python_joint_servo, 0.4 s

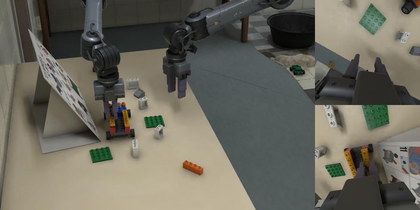R joints 10 0 -39 72 -34 -79 30, 368 13 72, 0 0 -100, 67 -74 0, 15. L joints -29 25 -42 114 12 -75 16, 142 128 87, 0 0 -100, -35 -94 0, 45. Torso joints 698. Base. Camera 1465 940 925, -72 -49 -50, -55 84 -3
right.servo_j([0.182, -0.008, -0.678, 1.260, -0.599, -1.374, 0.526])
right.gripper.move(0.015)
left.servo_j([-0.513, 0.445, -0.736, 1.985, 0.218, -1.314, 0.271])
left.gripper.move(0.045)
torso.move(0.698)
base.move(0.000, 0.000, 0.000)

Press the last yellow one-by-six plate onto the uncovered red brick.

right.servo_j([0.189, -0.004, -0.694, 1.238, -0.581, -1.351, 0.529])
right.gripper.move(0.000)
left.servo_j([-0.513, 0.445, -0.737, 1.986, 0.219, -1.314, 0.272])
